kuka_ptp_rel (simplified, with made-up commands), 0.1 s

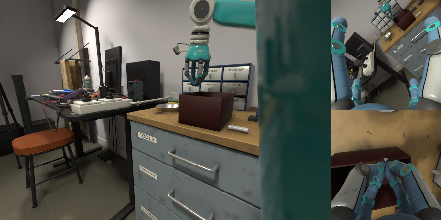R joints -15 99 39 113 91 -98 157, 368 -539 128, 15 -19 -97, -71 -70 3, 0, tips 0 -6 123, 7 0 124, 0 7 123, -8 0 123. L joints 48 37 1 110 -61 75 -123, 432 127 244, -10 -99 -7, -100 10 2, 126, tips 0 73 123, 73 0 123, 0 -73 123, -73 0 123. Torso joints 251. Head -52 12. Camera 138 -73 135, 61 -77 -21, -78 -62 0

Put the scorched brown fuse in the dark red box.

R: PTP_REL {A1 -0.86, A2 -3.09, A3 1.22, A4 3.39, A5 -1.82, A6 -0.99, A7 0.92}
L: PTP_REL {A1 0.01, A2 0.00, A3 0.00, A4 -0.05, A5 0.01, A6 0.02, A7 -0.03}
